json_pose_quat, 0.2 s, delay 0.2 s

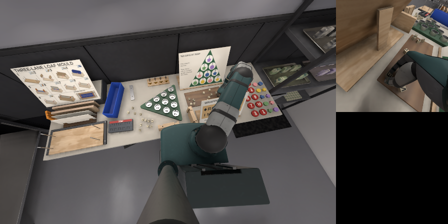R 465 -330 28, -28 -33 -90, -31 92 -24, 6, tips 15 33 125, 15 62 126, 6 44 74. Base. Head -3 68. Camera -3 170 893, 37 -2 -93, -5 -100 0
{"arm": {"position": [0.465, -0.330, 0.028], "rotation": [0.164, 0.136, -0.966, 0.148], "gripper": 0.006, "thumb": [0.015, 0.033, 0.125], "index": [0.015, 0.062, 0.126], "middle": [0.006, 0.044, 0.074]}, "base": [0.000, 0.000, 0.000], "head": [-0.046, 1.187]}

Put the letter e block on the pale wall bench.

{"arm": {"gripper": 0.000, "thumb": [0.016, 0.040, 0.123], "index": [0.017, 0.054, 0.124], "middle": [0.006, 0.044, 0.072]}}
